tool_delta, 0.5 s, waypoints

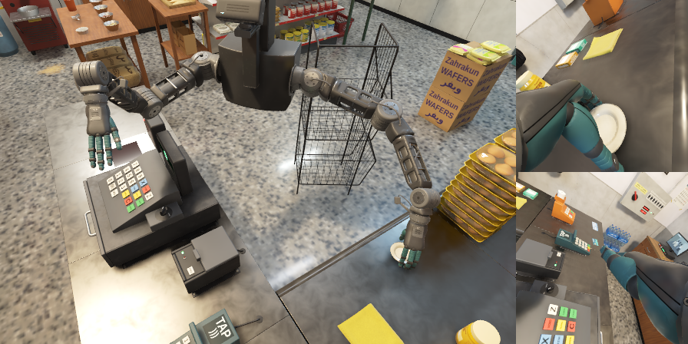R -452 622 700, 1 100 -1, 15 -1 -99, 28, tips 55 104 74, 26 141 100, 5 154 102, -18 145 98. L 537 1007 553, 0 100 -1, 29 1 96, 96, tips 15 12 123, 21 -102 125, 4 -106 125, -12 -106 122. Base. Camera 1861, 0 72 69, 100 0 0

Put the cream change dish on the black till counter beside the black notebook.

R500500500500500500501t500500500i501503496m500500500r500500500 L500500500500500500488t500491501i500511500m500510500r500509500
